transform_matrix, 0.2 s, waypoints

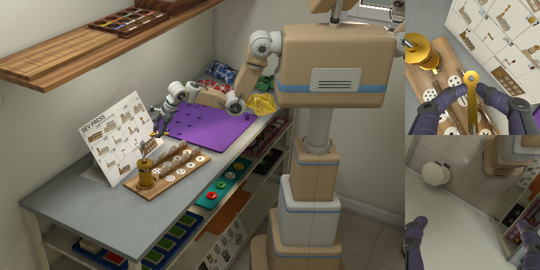R 360 -389 416, 0 0 -100, 0 100 0, 126, tips 0 -74 146, 0 74 147. L -11 728 201, 1 45 -89, 92 36 19, 7, tips 0 11 145, 0 -12 146. Base. Camera -1754 487 1285, 85 2 -53, 2 -100 0
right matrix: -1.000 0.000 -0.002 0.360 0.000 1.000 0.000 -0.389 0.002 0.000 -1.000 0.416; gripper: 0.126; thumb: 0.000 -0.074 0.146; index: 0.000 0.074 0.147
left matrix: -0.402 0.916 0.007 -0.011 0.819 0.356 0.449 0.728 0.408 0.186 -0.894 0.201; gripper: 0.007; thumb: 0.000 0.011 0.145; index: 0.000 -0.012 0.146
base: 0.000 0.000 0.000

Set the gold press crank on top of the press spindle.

right matrix: -1.000 0.000 -0.001 0.360 0.000 1.000 0.000 -0.390 0.001 0.000 -1.000 0.416
left matrix: -0.521 0.851 -0.074 -0.061 0.771 0.506 0.387 0.734 0.367 0.144 -0.919 0.240; gripper: 0.000; thumb: 0.000 -0.011 0.132; index: 0.000 0.023 0.124
base: -0.001 0.000 0.001
